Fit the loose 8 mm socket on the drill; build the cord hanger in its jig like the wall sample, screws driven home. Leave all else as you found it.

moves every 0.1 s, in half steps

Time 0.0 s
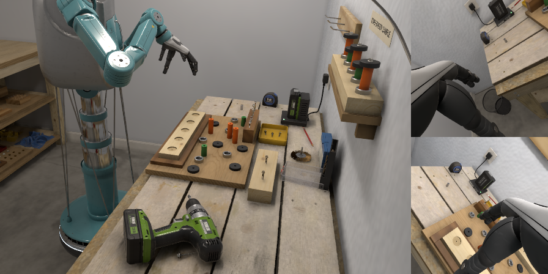C527 R477606609500600500600500507096t515488623i521606624m504606625e431587544 L462616697500600500400500493096t515512623i521394624m504394625e392617721

hold
L500500500498506499500
L499500502497514495500
L497500503495524488500
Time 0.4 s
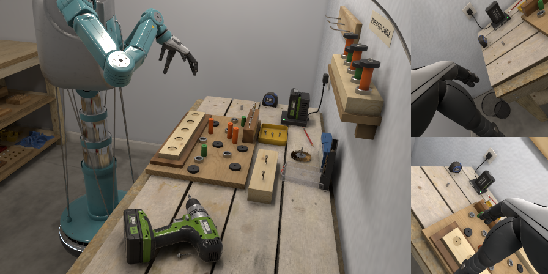C527 R477606609500600500600500507096t515488623i521606624m504606625e431587544 L462616697503600498400503500096t515512623i521394624m504394625e390617722

L496500502491536482500
L496500502488546480500
L497502503488554477500
L497502503486556476500
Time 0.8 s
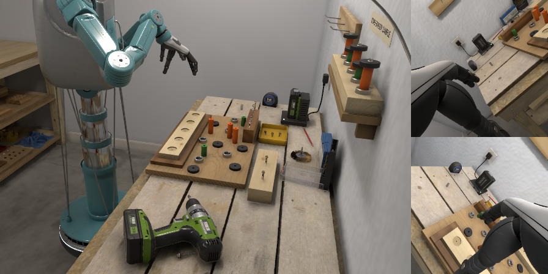C527 R477606609500600500600500507096t515488623i521606624m504606625e431587544 L462616697515598488408519533096t515512623i521394624m504394625e380615732

L497502503486556476500
L497502503485556474500e470472555
L499502504485558474500
L499500504485554477500e498476540
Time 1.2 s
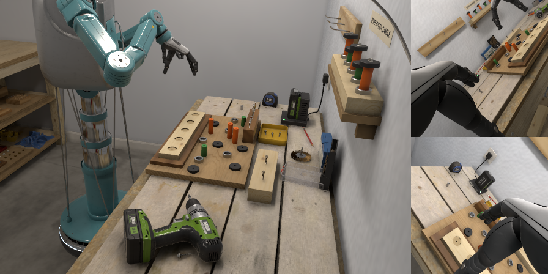C527 R477606609500600500600500507096t515488623i521606624m504606625e431587544 L462616698524592470433538564096t515512623i521394624m504394625e373609745

L500500503487550479500
L500500500490540481500
L500500500493530486500
L500500500495518493500
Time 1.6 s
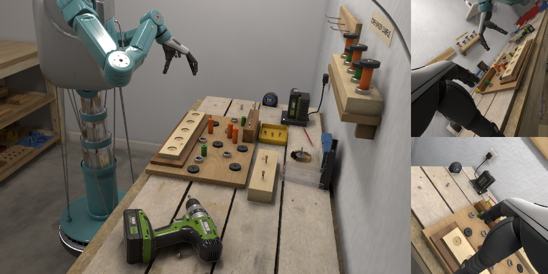C527 R477606609500600500600500507096t515488623i521606624m504606625e431587544 L462616698525587457456549575096t515512623i521394624m504394625e375606749

L500500500
hold
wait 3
B500499500
B500495499
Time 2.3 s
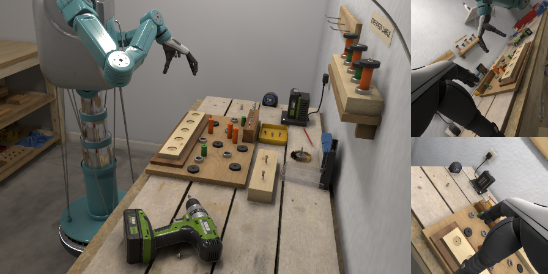C527 R477606609500600500600500507096t515488623i521606624m504606625e431587543 L462616698524587456458550575096t515512623i521394624m504394625e376606749

B500489499
B500483498
B499478497
B499472496
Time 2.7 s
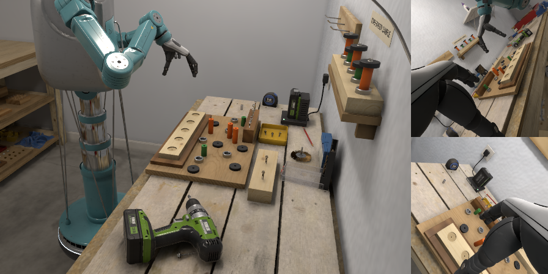C527 R477606602500600500600500506096t515488623i521606624m504606625e431587536 L463616690524587456458550576096t515512623i521394624m504394625e377606742

B499467496
B500463496
B499459495
B499454494
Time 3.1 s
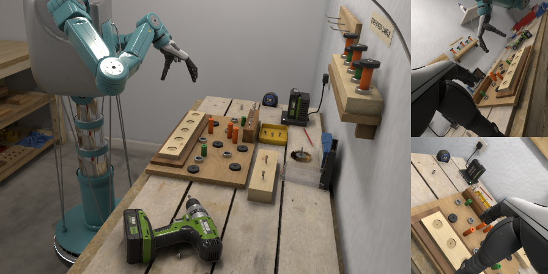C527 R477606585500600500600500505096t515488623i521606624m504606625e430587520 L464616673523587456459550576096t515512623i521394624m504394625e379606726

B499449493
B499446493
B499442493
B498439492
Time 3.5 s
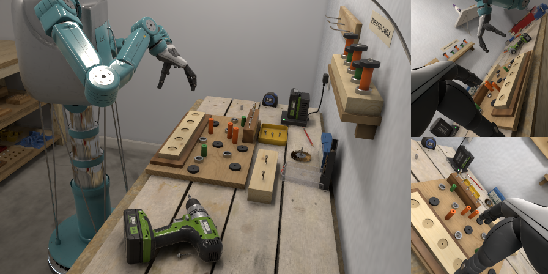C527 R477606562500600500600500503096t515488623i521606624m504606625e428587495 L466616651522587455460550577096t515512623i521394624m504394625e382606702

B498436492
B498434492
B499431491
B499429491
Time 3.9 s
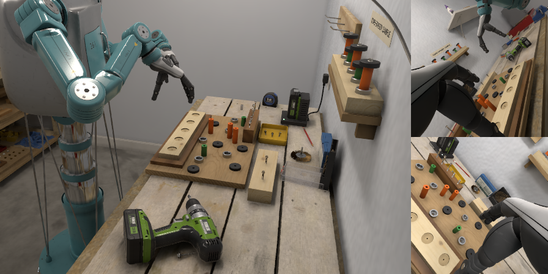C527 R475606527500600500600500500096t515488623i521606624m504606625e425587465 L467616616521587455463550578096t515512623i521394624m504394625e384606673

B498428491
B498427491
B498426490
B498426490
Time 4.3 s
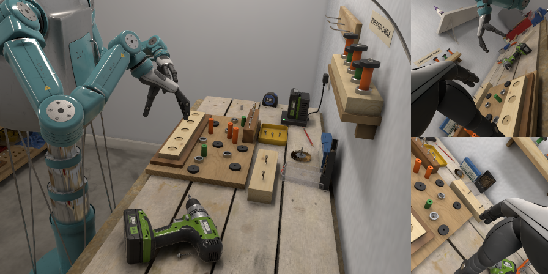C527 R473606492500600500600500497096t515488623i521606624m504606625e421587431 L467616582520587454465550579096t515512623i521394624m504394625e386606641

B498427491
B498427491
B498428491
B499430491
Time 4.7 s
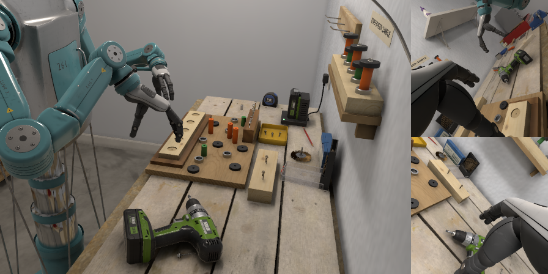C527 R470606462500600500600500495096t515488623i521606624m504606625e416587398 L467616551519587454467550580096t515512623i521394624m504394625e387606608

B499431491
B498433492
B498436492
B499439492
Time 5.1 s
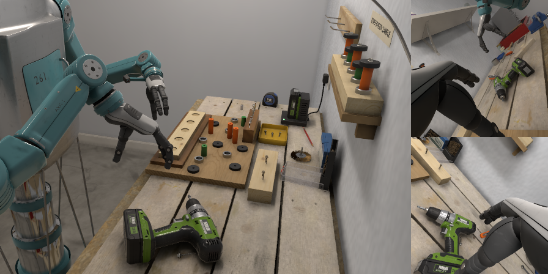C527 R467606429500600500600500492096t515488623i521606624m504606625e411587368 L465616519517587453469550581096t515512623i521394624m504394625e388606579

B499443493
B499446493
B499450493
B499454494
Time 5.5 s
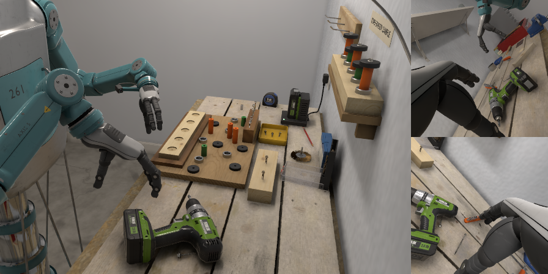C527 R463606399500600500599500490096t515488623i521606624m504606625e406587343 L464616489516587453471550582096t515512623i521394624m504394625e387606554

B499459495
B499463496
B499468496
B499473496
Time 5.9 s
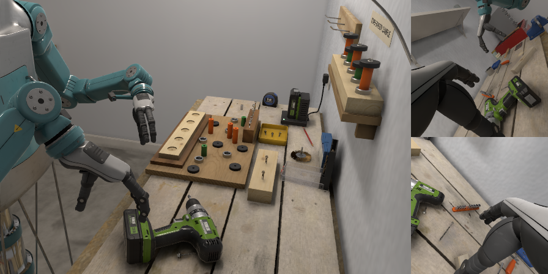C527 R460606382500600500599500488096t515488623i521606624m504606625e403587326 L462616471516587453472550582096t515512623i521394624m504394625e387606538

B500478497
B500484498
B500489499
hold
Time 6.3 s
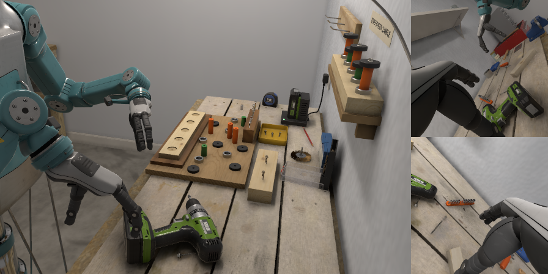C527 R458606373500600500599500488096t515488623i521606624m504606625e401587318 L461616463515587453473550582096t515512623i521394624m504394625e386606530

hold
hold
hold
hold
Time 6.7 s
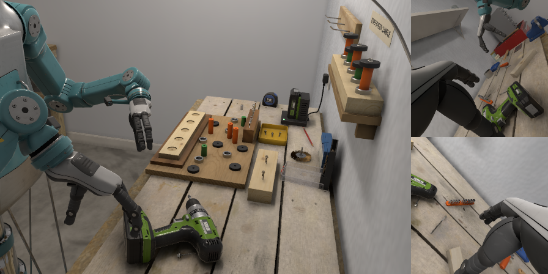C527 R458606374500600500599500488096t515488623i521606624m504606625e401587318 L461616463515587452473550582096t515512623i521394624m504394625e386606530

Lm500501500
R500506500502502504500 L504508495501498506500t500494501i500506501m500506500
R500510500505506509500 L509518489501494514500t500489501i500511501m500512500
R501518498509512518500 L516532477501490527500t500492501i500507501m500512500
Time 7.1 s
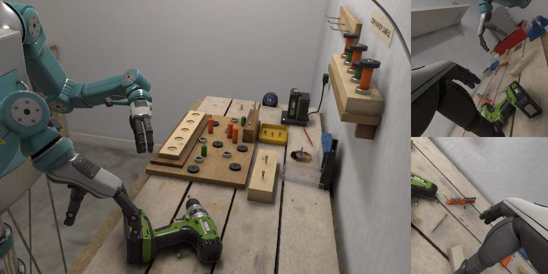C527 R458607374497600502599503486096t515488623i521606624m504606625e401588318 L462618462512587453469548582091t515506624i521401626m504400625e387607529

R503522497512518523500 L521546465505486538500t500494500i500505500m500505500
R503526497514524530500e514504514 L528560448508480550500t500495501i500503500m500501500
R501528498518528535500e519490505 L532568433513474560500t501475500i500516501m500507500
R504526498519534539500e524474496 L536570418519470562500t500498500i500502500m500502500
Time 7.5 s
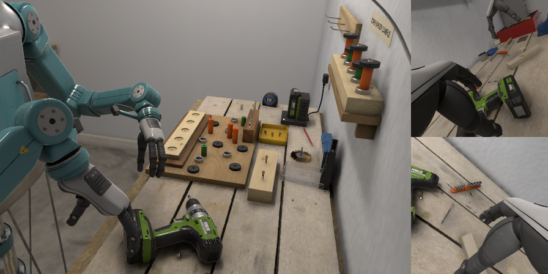C527 R458612374477596514592526472096t515488623i521606624m504606625e404588321 L466630452487590458444528578071t515495625i521410626m504407625e398609521

R504522498523540542500e526466490 L537568408527466561500t500483499i500511500m500507500
R506514499525544542500e525462489 L539560405536460553500t499511499i500494499m500498500
R507506501525546542500e521460487 L545552405543452546500
R512496505524548540500e523458491 L554536412547446531500e583472405
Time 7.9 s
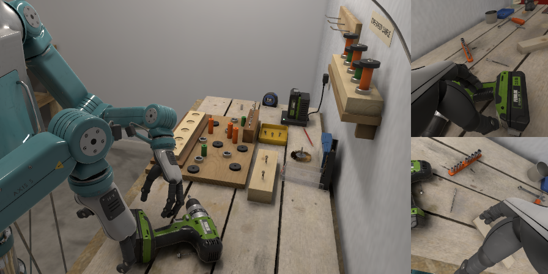C527 R458615375458582540568557454096t515488623i521606624m504606625e409580319 L473643433460587472421484560069t515494625i521410626m504409625e415610501

R516488506524550537500e524462493 L561524426551442516500e586456415
R523480506525550536500e519476502 L574504444552438496500e571454414
R526476506525548533500e516490508 L583490459548436480500m499492501e552456405
R529474506523546532500e515486507 L585472469539438468500m499492501e539456415
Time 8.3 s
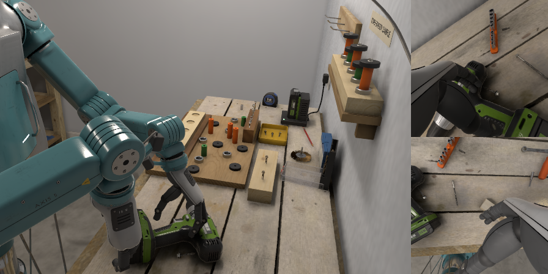C527 R462611377458563565535578448096t515488623i521606624m504606625e413575319 L486645422465593487407467518074t515499624i521408625m504411625e430600482

R526472506520542527500e513482503 L582460479530444460500m500497500e539450437
R525472505516534521500 L570464488520456460500m500499500e536452460
R520478504514526517500 L556478495514468465500m500501500e529458474
R517482501510520513500 L534498497508482478500e516474487
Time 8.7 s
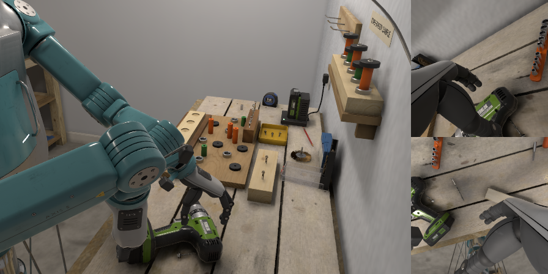C527 R468605379470544584503589455096t515488623i521606624m504606625e416572320 L504638418496600499403496476076t515499624i521408625m504407625e438590472

R512488502506514508500 L513514500e507490495
R506494502 L500514500
R502498501502502501500
hold
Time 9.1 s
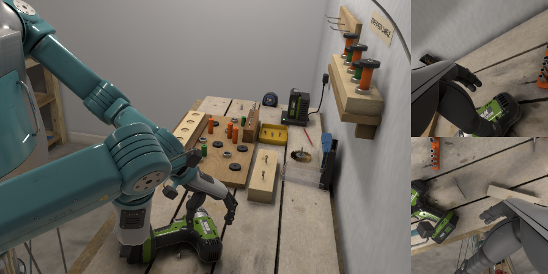C527 R470603379474541588497590457096t515488623i521606624m504606625e416572320 L506640418500600501404500473076t515499624i521408625m504407626e439589471

hold
L500508500
L500516500e503498503
L500526500e506494502
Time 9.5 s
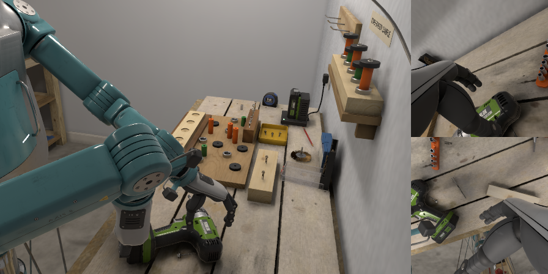C527 R470603379474540588497590457096t515488623i521606624m504606625e416572320 L506642418500600500404500474076t515499624i521408625m504407626e439589471

L502534501e506492499
L500544500e502494494
L500550500e499496489
L500548500e499496486
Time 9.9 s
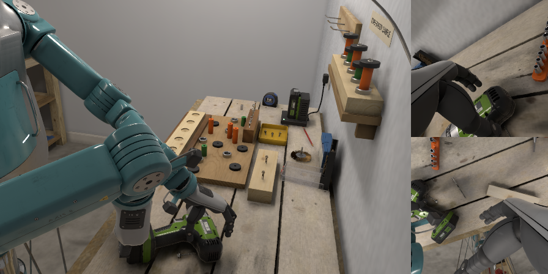C527 R470603379474540588497590457096t515488623i521606624m504606625e416572320 L506651418500600501404500474076t515499624i521408625m504407626e439588470

L500540500e500494487
L500528500e500494490
L500518500e501496493
Le498498496
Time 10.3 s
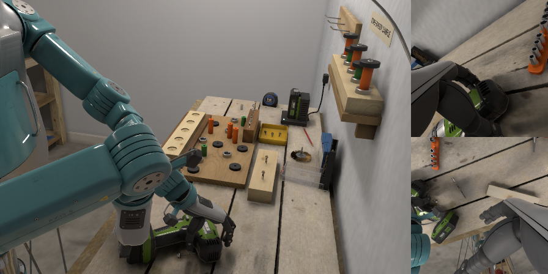C527 R470603379474540588497590457096t515488623i521606624m504606625e416572320 L506657418500600500404500474076t515499624i521408625m504407626e439587467

hold
hold
hold
Lt500495500i500505500m500505500
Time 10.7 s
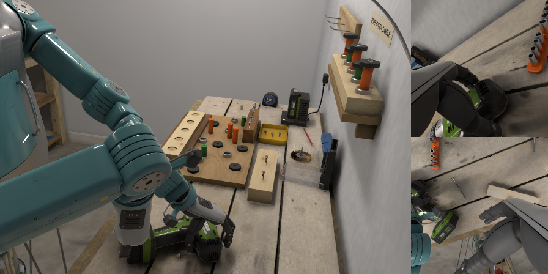C527 R470603379474540588497590457096t515488623i521606624m504606625e416572320 L506657418500600500404500474076t515499624i521408625m504407626e439587467

hold
Lt500495500i500505500m500505500
Lt500495500i500505500m500505500
Lt500495500i500505500m500505500
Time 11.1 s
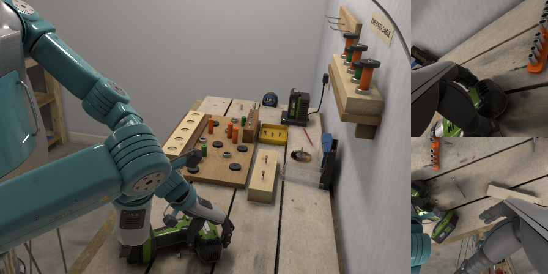C527 R470603379474540588497590457096t515488623i521606624m504606625e416572320 L506657418500600500404500474064t515493624i521414625m504413626e439587467

Lt500495500i500505500m500505500
Lt500496500i500505500m500505500
Lt500496500i501500500m500505500
Lt501490499i500506499m500503499
Lt502467493i499521496m500510497
Lt505448482i499535491m500518495
Lt506444476i499538488m501521494
Lt507443475i499540487m501523494
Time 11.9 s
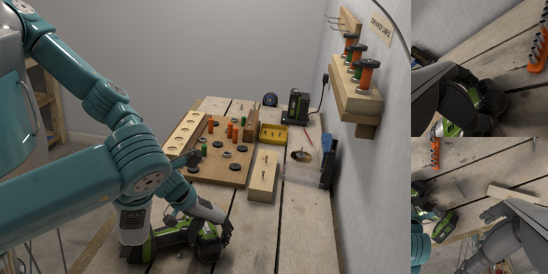C527 R470603379474540588497590457096t515488623i521606624m504606625e416572320 L506657418499600500404500473052t515486624i522419625m505419625e439587467

Lt506443474m501524493
Lt506443474i498541486
Li497540487
hold
hold
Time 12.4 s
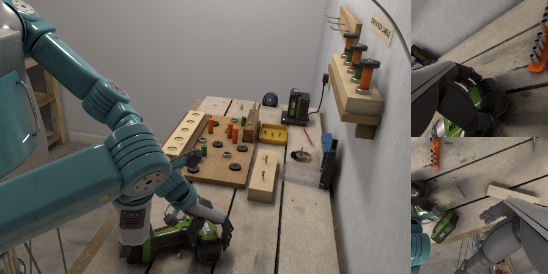C527 R470603379474540588497590457096t515488623i521606624m504606625e416572320 L506657418499600500404499473052t517487625i531421625m507420625e439586467

L501494498
L500486503e510494519
L499470507t505441473m498522494e519488534
L498456512e523486542
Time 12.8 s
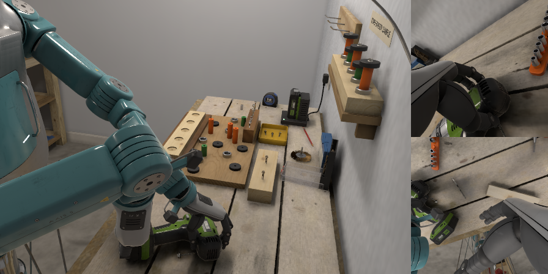C527 R470603379474540588497590457096t515488623i521606624m504606625e416572320 L506655418499600500404499472052t518488625i533422625m507420626e441585469

L498442519t505441473i487538486m498522493
L497432523
L495416532
L491410539
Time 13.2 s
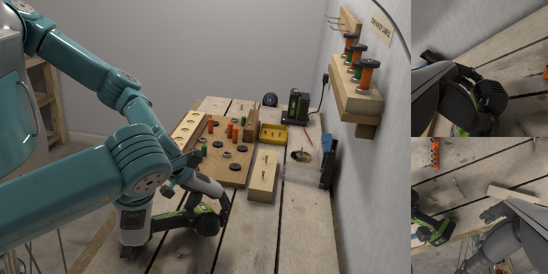C527 R470603379474540588497590457096t515488623i521606624m504606625e416572320 L505643423501600500404501473052t518488625i530422625m505420626e445583480

L490410546
L486412551t506440473i490539487
L487418557
L485426563499500504500
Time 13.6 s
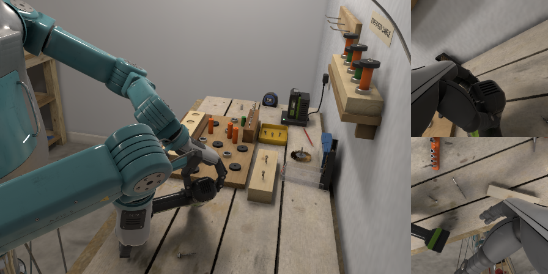C527 R470603379474540588497590457096t515488623i521606624m504606625e416572320 L502626435503600500404503474052t519488625i520421625m503421625e447580494

L482436568493500505500i499539487
L479446573486500504500
L478456580473500501500
R499500502 L475464583460498498500i503538488
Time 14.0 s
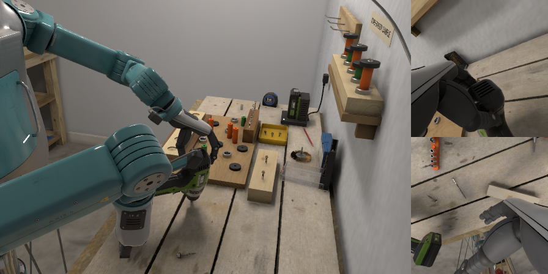C527 R470603379474540588497590458096t515488623i521606624m504606625e416572320 L498617448506599490403503474052t521488625i517421624m503422625e443578514

R500502513 L477472585456498497500t501441473e430494626
R503504528 L478478577457500496500e424484614
R505506548 L482466560466500498500e439474587
R508508566 L488452534474502500500t501441473i501539488e464472553
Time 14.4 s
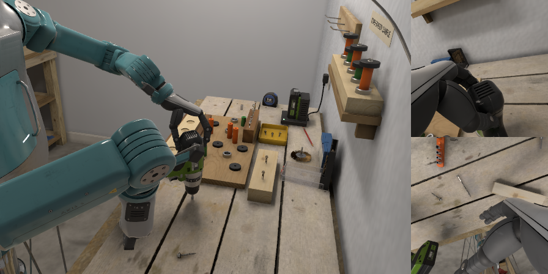C527 R471604386474540588497590457096t515488623i521606624m504606625e418573323 L493611463513591461404503474052t514488625i520421625m504420626e427577537

R509512577 L494450482483504502500t505441473i501539487e502488507
R509512580 L494464441489504504500e530506467
R511512581 L495474421t519442474m498526492e542516446
R509512580 L495478424495502503500e540514445
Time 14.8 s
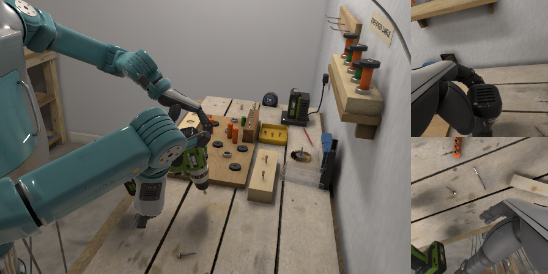C527 R473607403473540588497590457096t515488623i521606624m504606625e424575333 L493606451513588454403502476050t502486623i528424625m508417625e430578534

R508512579 L494482438t526443474m496527492e534510453
R506510575 L494484454498500506500e527504460
R505506556 L497486469499500507500t520441472i492538486e520500472
R504506537 L498486480e515498481
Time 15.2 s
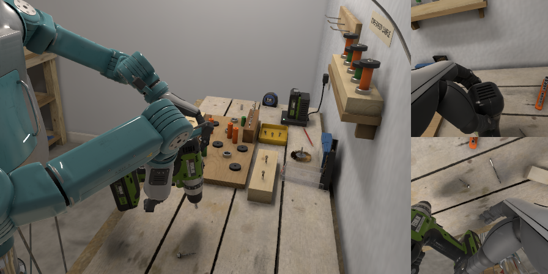C527 R475609417473540588497590457096t515488623i521606624m504606625e429576343 L492604442513587452403502477052t511488624i518421625m504420625e434580526

R500504518 L498488490t518440471m499524492e509496492
Lt516440471i506537488m502521494e507494498
L498490499t509440472m502518495
Lt504440472i505538488
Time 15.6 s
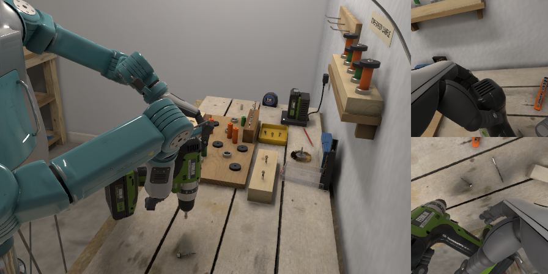C527 R475609419474540588497590457096t515488623i521606624m504606625e430576345 L492604440513587452403502477051t524488625i523421625m504423625e435581524

Lt501441472i499540486
L498490506496502507500
R497498500 L497490503m500521494
L497490500496500507500
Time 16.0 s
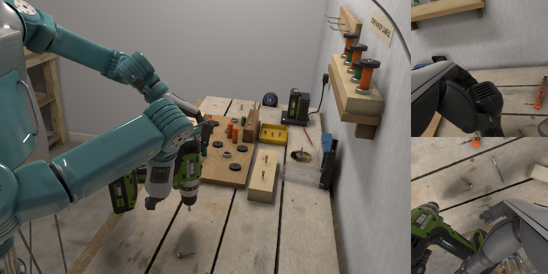C527 R475609419474540588497590457096t515488623i521606624m504606625e430576345 L492604441512587452403501478052t515488624i517421625m502421625e435580525

hold
R497498500
L497492503498500509500
hold
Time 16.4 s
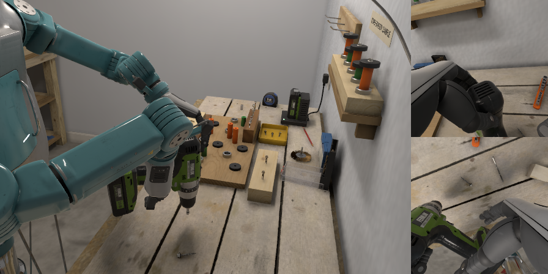C527 R475609419474540588497590457096t515488623i521606624m504606625e430576345 L492604441511587452403500477052t517488625i517421625m501421625e435580525

L497490500
R499502502
R498506506501498498500 Lt508441472i503539487
R496512515504496498500
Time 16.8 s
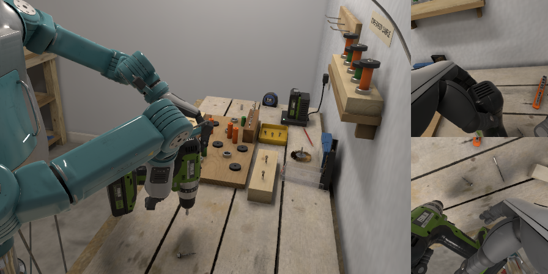C527 R475609419473540588497591458096t515488623i521606624m504606625e429577345 L492604441511587452403500477052t517488625i515421625m501421625e435580525

R494518523507494498500
R490526534507492498500
R488534542508490496500
R485536550509490495500
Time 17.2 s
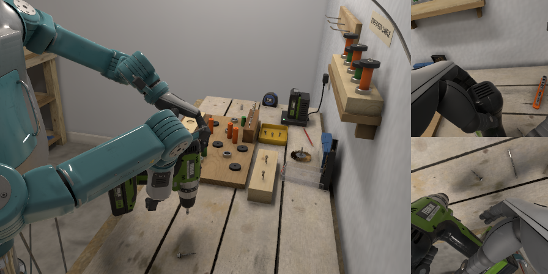C527 R473616427468535588502593463096t515488623i521606624m504606625e429580350 L492604441511587452403500477052t516488624i515421625m501421625e435580525

R483534556508492496500 Lt508441473m503520494
R480530556
R477524556503498500500
R478520552
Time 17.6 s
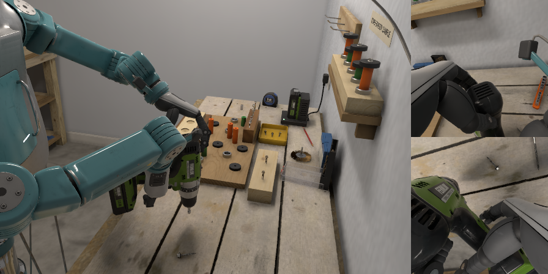C527 R469621439465532588504594467096t515488623i521606624m504606625e428584357 L492604441511587451403500477052t513487624i516421625m502420625e435580525

R481516542
R487510531
R491506521 L499490502
R493504512
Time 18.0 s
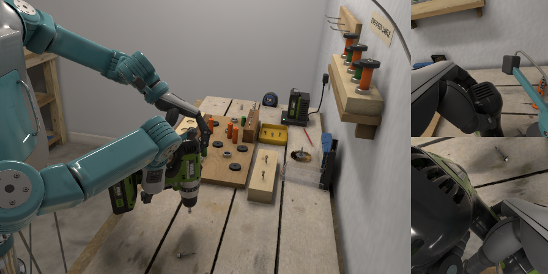C527 R467624445466532588504594467096t515488623i521606624m504606625e428586361 L492604441511587451403500477052t513487624i516421625m502420625e435580525

R496502505
hold
hold
Rt501506501i500496501m500492500
Rt504522501i500491502m500477500
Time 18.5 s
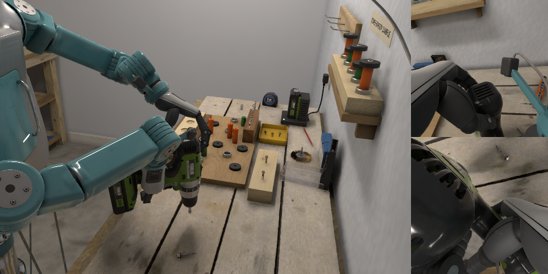C527 R467624446466532588504594467096t515489623i521604625m504604625e428586362 L492604441511587451403500477052t512487624i516421625m502420625e435580525

Rt505534502i500474504m500473501
Rt505546499i502469502m499479502
Rt505548490i501469499m500472492
Rt507551475i500470495m501473490
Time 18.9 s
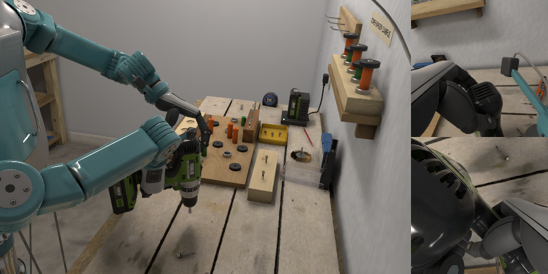C527 R467624446466532588504594467032t520529625i522576628m504577627e428586362 L492604441511587451403500477052t512487624i516421625m502420625e435580525

R497500500t502514496i498471491m501474488 Lt509441473m502522494
Rt502514495i498472490m501478484
Rt503528479i497473488m501480482
Rt505540464i495474486m501483480
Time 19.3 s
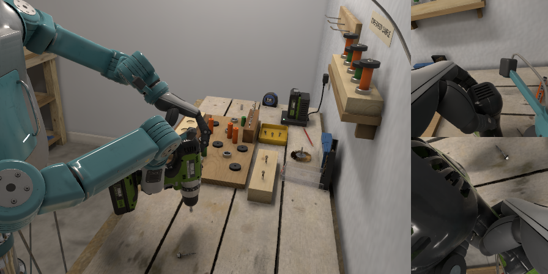C527 R466624446466533588503594466000t525548619i527558623m505540605e428586362 L492604440512587451403501477052t511488624i516421625m502420625e435581525

Ri492476487m500487480
Rt502534469i491475486m500489478
Rm499491478
Ri494474485m499493478
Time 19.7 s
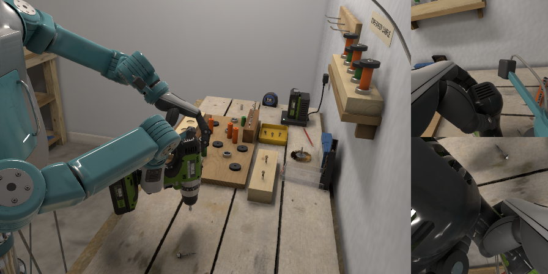C527 R466624446465533588503594466000t524552614i524558622m506532590e428586362 L492604440512587452403501476052t513488624i516421625m502420625e435581524

Rt504533470m498494479
hold
hold
hold
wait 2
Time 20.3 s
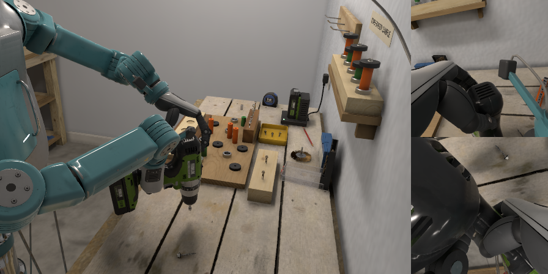C527 R466624446466534588504594465000t524553614i523558622m505532586e428586362 L492604440512587452403500476052t513488624i516421625m502420625e435581524

hold
R501498496503500500500
hold
L496502502499502502500t504467493i503521497m502511498
Lt499500500i500501500m500501500
R501496498 Lt499501500i499499500m500499500
